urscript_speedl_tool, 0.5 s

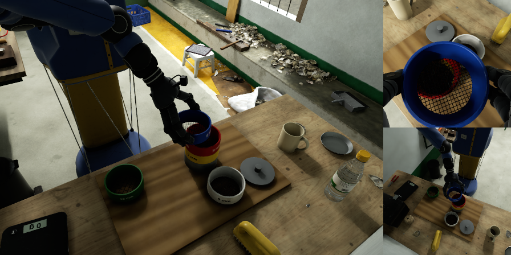R 22 556 590, 59 79 -18, -28 -1 -96, 114, tips 0 -72 177, 15 64 178, -15 66 178. Base. Camera 756, 3 69 72, 100 -4 0

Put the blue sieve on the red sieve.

speedl(in_tool([0.032, -0.045, 0.054, -0.05, 0.01, 0.08]), a=5)
rq_move(88)
set_thumb([0.000, -0.004, 0.001])
set_index([0.000, 0.005, -0.001])
set_middle([0.000, 0.003, -0.001])
set_base([0.000, 0.000, -0.002])
